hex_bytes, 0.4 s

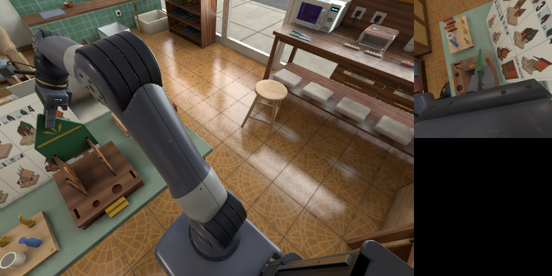R -478 406 372, -42 82 -40, -69 0 72, 8. Base. Camera 684, 0 79 61, 100 0 0

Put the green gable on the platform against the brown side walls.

6CF80C9BA800800800FFF800800800
